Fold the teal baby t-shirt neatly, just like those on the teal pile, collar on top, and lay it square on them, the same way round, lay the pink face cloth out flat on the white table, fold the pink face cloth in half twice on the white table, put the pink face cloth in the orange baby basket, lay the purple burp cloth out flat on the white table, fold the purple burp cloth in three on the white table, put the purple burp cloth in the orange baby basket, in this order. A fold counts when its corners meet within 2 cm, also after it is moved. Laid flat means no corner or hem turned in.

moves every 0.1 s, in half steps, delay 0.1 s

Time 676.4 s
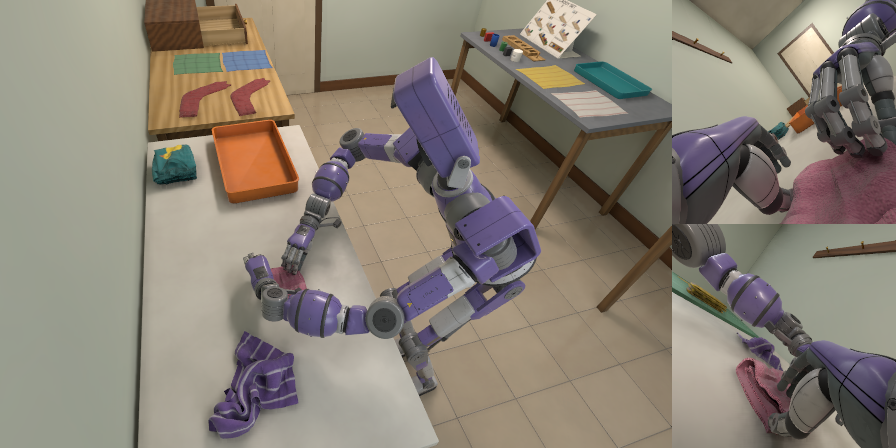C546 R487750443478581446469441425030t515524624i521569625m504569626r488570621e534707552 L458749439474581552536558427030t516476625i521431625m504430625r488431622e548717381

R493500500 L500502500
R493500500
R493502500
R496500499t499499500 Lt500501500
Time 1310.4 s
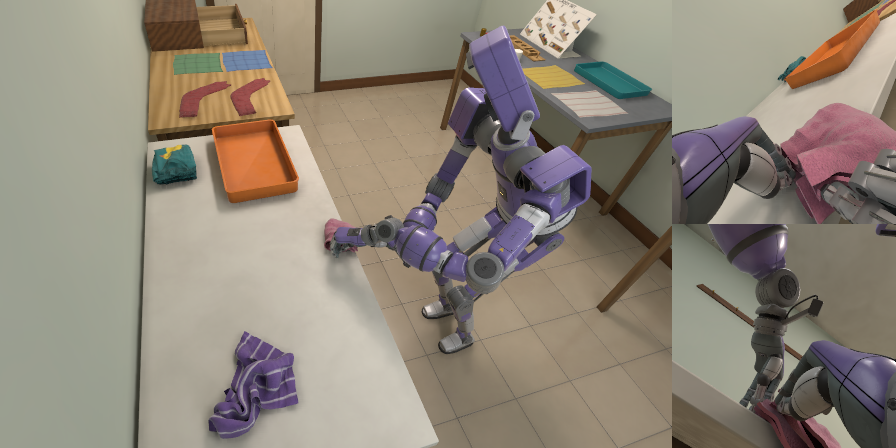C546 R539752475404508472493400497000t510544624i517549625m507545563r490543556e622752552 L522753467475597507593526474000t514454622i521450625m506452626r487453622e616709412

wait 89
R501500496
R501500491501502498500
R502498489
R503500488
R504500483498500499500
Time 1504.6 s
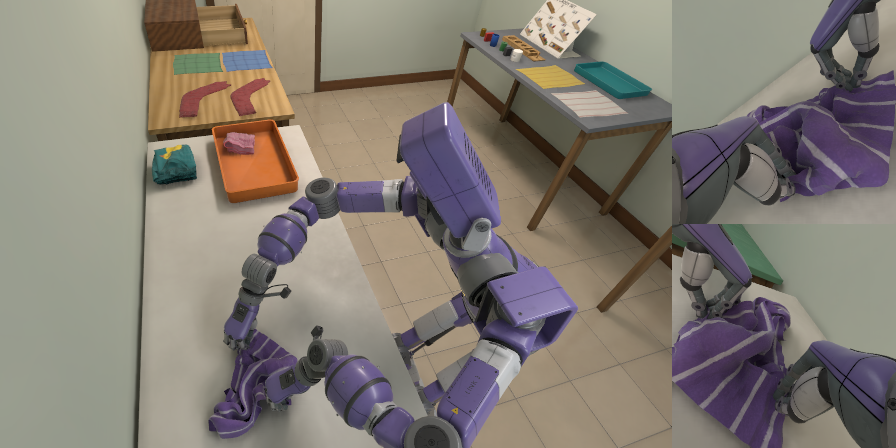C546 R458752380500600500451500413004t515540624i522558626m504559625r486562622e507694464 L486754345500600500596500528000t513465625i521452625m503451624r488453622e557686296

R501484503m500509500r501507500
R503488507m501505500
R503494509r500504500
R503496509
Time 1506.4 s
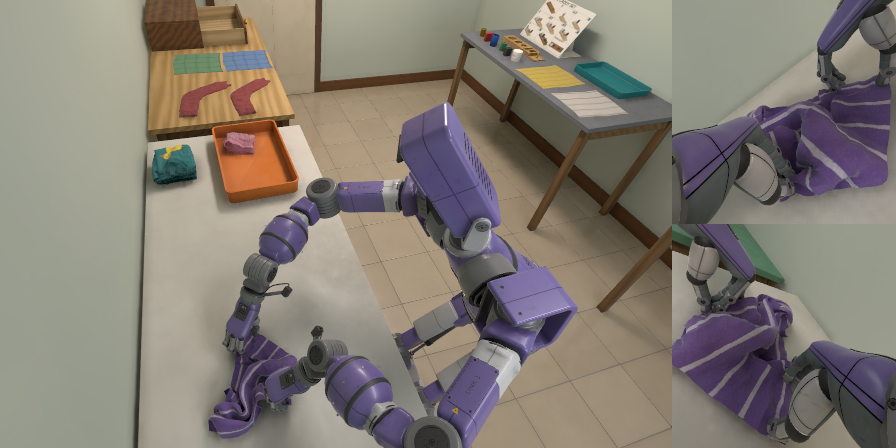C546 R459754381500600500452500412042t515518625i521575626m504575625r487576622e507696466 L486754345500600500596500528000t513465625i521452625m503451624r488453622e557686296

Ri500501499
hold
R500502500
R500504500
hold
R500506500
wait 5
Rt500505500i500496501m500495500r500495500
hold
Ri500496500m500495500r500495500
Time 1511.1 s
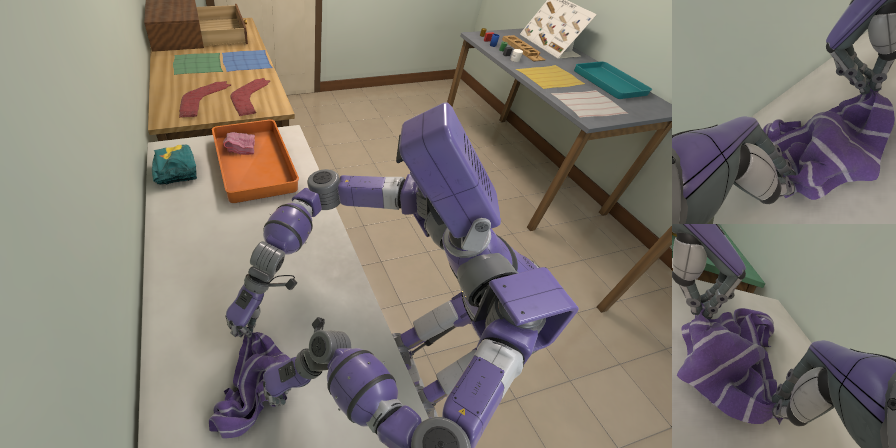C546 R459742383497600496439495421000t515538625i522548625m505550625r487547622e508692471 L485742344495600499596505528000t513463624i521451625m503451625r488453622e559682294

R506444506495518504500 L495444497498500506500i497521489
R503444507495518504500 L495444497498500506500
R505444508494518506500 L495444497497500508500
R505444508494518506500e502476516 L494444498496500509500
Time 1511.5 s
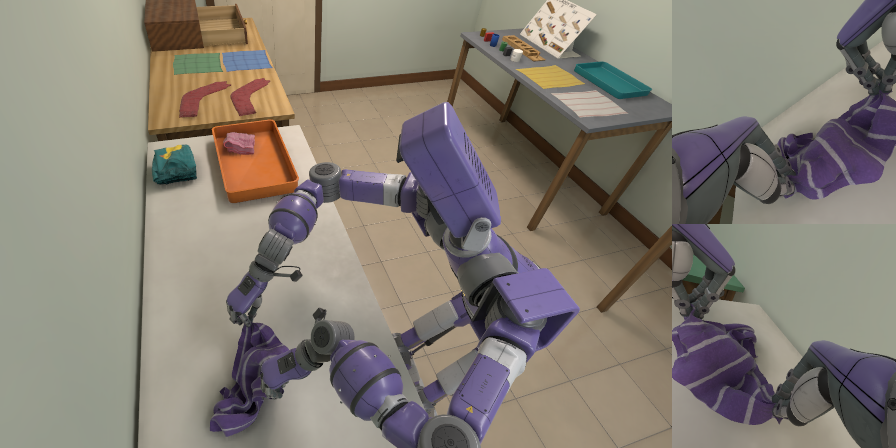C546 R460730384493600493430490429000t515538625i522548625m505550625r487547622e508688474 L484730343491600498595510529000t513463624i521451625m503451625r488453622e560676293

R506444509493516507500e501474513 L495446497496500509500
R507446507495516508500 L495446497496500509500
R507444507495516508500 L495442497498500511500e506470499
R506444509495518508500 L494444498498500511500
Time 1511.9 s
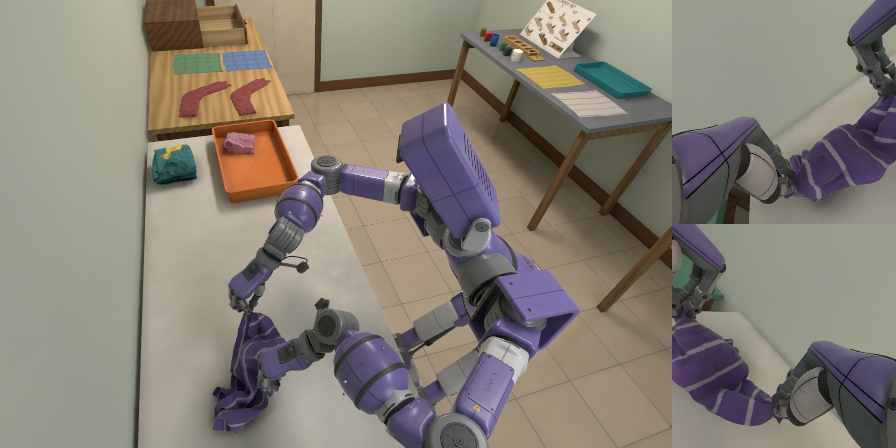C546 R461718386486599490423483439000t515538625i522548625m505550625r487547622e509683477 L482718343484599495594517528000t513463624i521451625m503451625r488453622e561672293

R506446509492516509500 L495444497497500512500
R505444508493516510500 L495446497495500511500
R505446508493514510500 L497446498495500511500
R506446506493514510500 L496446499497500512500
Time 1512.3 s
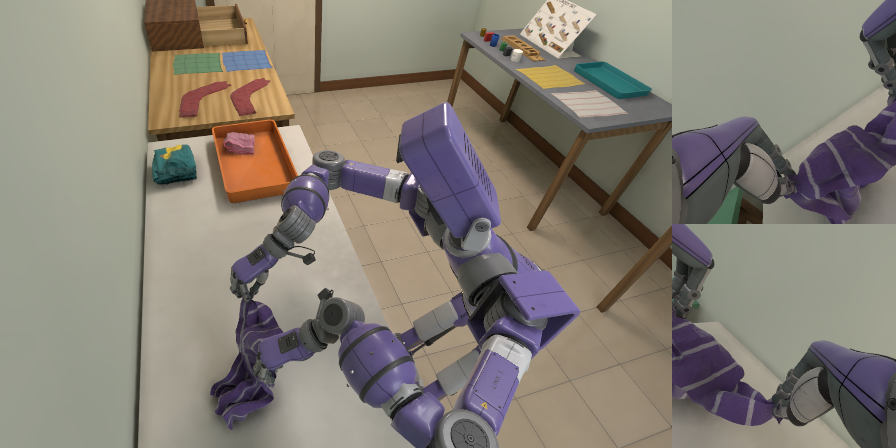C546 R462707387478597487417475450000t515538625i522548625m505550625r487547622e509680479 L481707342476597493593525528000t513463624i521451625m503450625r488453622e562667292

R505444508495514511500 L495444497497500512500
R503444507495512511500e500474500 L495444497497500512500e506476502
R501446506495510511500 L497444498497500512500e506474502
R501444506495510511500 L497444501497500512500e506474502
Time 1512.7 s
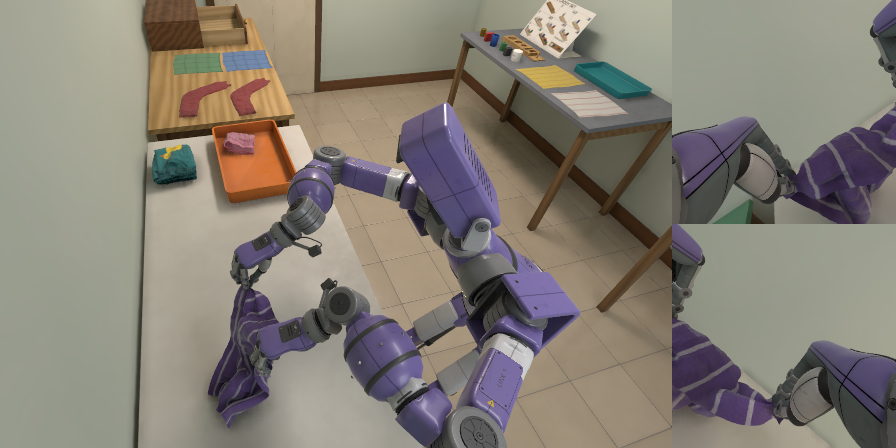C546 R462695389470594485416466458000t515538625i522548625m505550625r487547622e509676479 L480695342467594490590534527000t513463624i521451625m503450625r488453622e563663292

R502444504495508511500 L497446501496500509500e503480502
R501444503495508511500 L496444499495500511500e502480504
R501446503496508509500 L497446498497500512500
R501446503496508509500 L498446499497500512500
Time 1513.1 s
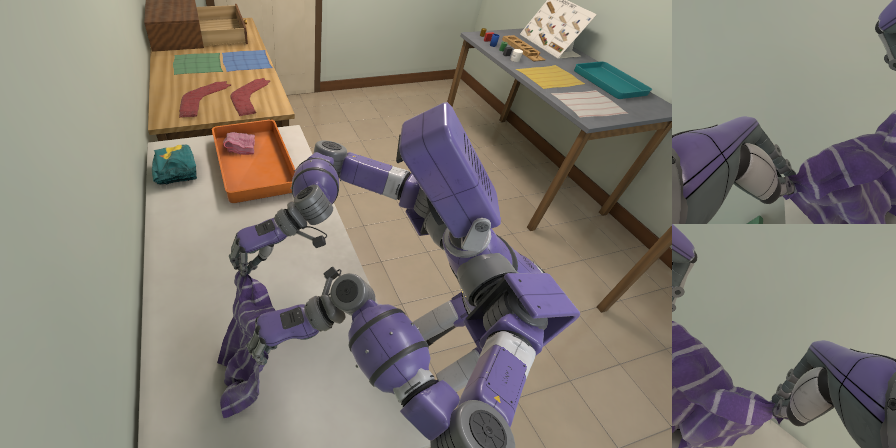C546 R462683390461591484416458465000t515538625i522548625m505550625r487547622e509671479 L479683341460591488587542526000t513463624i521451625m503450625r488453622e564659292

R501446503495506511500 L498446499498500511500
R501446503495506511500 L497444501497500512500
R501444506495506511500 L497444498497500512500
R499444504497506512500 L498446499495500511500e505480503
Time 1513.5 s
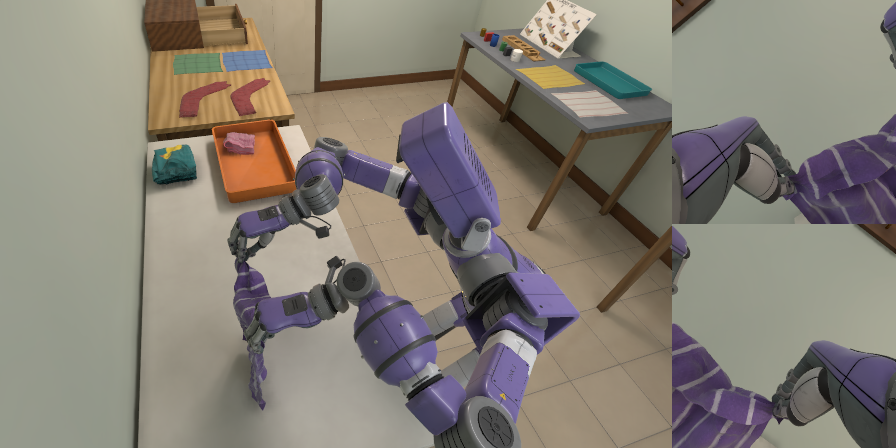C546 R462672390454587483418451470000t515538625i522548625m505550625r487547622e509667478 L478672341452587486583550525000t513463624i521451625m503450625r488453622e565656293

R501446503497506512500 L498444499495500511500e506474506
R501446503495506511500 L499446502497500512500
R501446503495504511500e503474495 L498446499497500512500
R501446503497504512500e503476495 L498446499497500512500
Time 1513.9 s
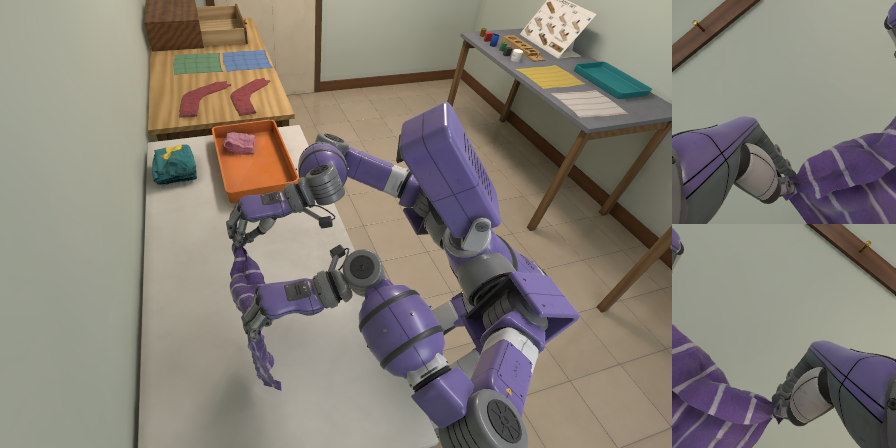C546 R462660391446582483421443475000t514538625i522548625m505550625r487547622e509663476 L477660341446582484579557524000t513463624i521451625m503450625r488453622e566651294

R502450501497502512500e503478495 L498450499498500511500
R502458501496502509500e502486497 L500460500497500508500
R499464502497502508500e502486497 L499466502497500508500
R499478502 L499478502
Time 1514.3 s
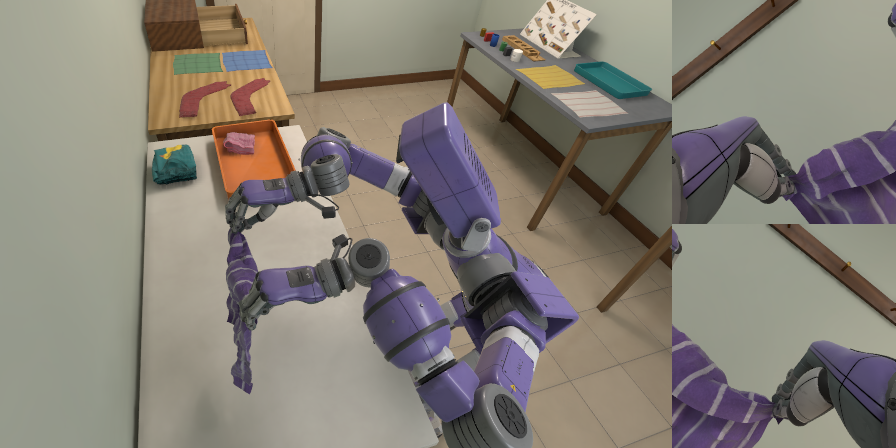C546 R462650391440578482426437478000t514538625i522548625m505550625r487547622e510658476 L477650341440578482575563522000t513463624i521451625m503450625r488453622e567648295

L500486500499500504500
R500498500499500502500
hold
hold
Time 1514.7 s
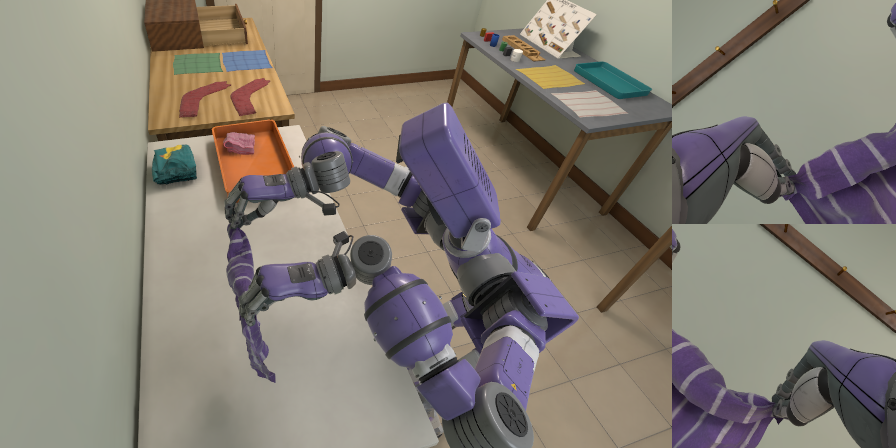C546 R462647391438576482427436478000t514538625i522548625m505550625r487547622e510657475 L477648341438577482573564522000t513463624i521451625m503450625r488453622e567647295

hold
hold
hold
hold
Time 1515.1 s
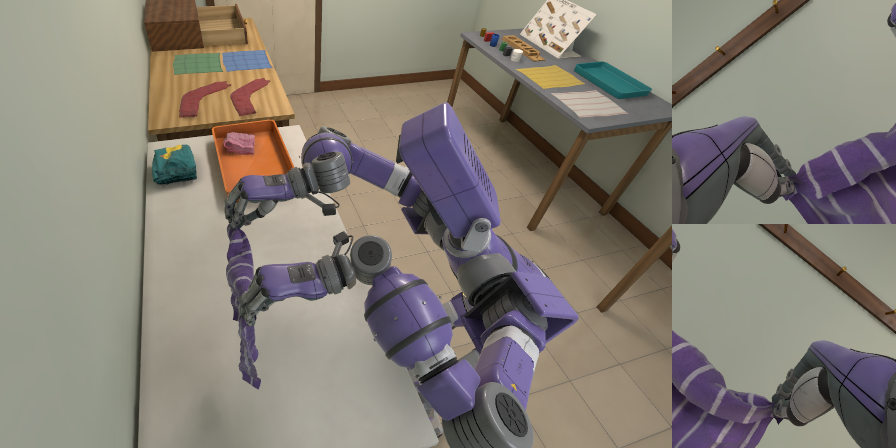C546 R462648391438576482427436478000t514538625i522548625m505550625r487547622e510657475 L477648341438576482573564522000t513463624i521451625m503450625r488453622e567648295

hold
hold
hold
hold
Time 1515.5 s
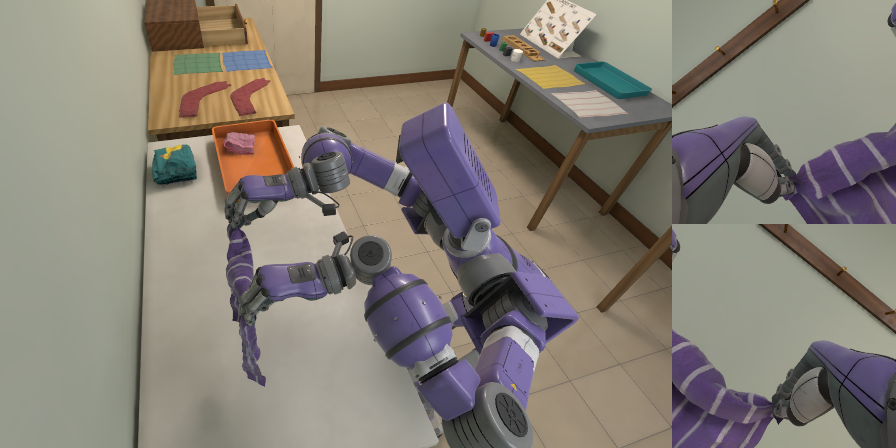C546 R462648391438576482427436478000t514538625i522548625m505550625r487547622e510657475 L477648341438577482573564522000t513463624i521451625m503450625r488453622e567648295

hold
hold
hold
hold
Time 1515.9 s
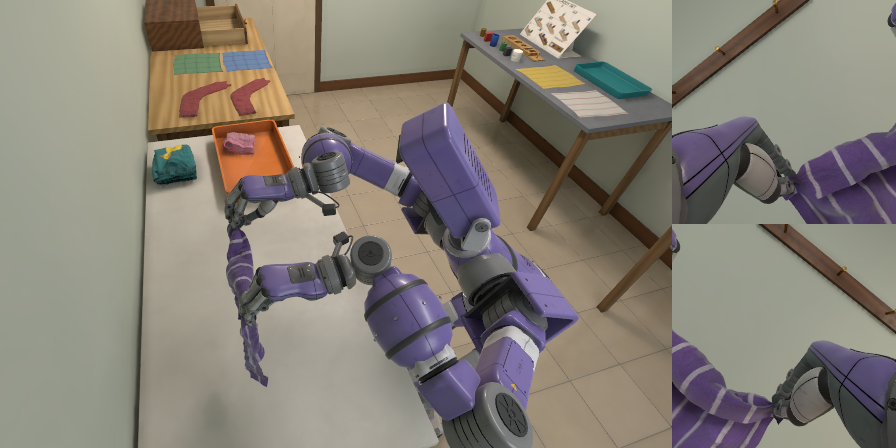C546 R462648391438576482427436478000t514538625i522548625m505550625r487547622e510657475 L477648341438577482573564522000t513463624i521451625m503450625r488453622e567648295

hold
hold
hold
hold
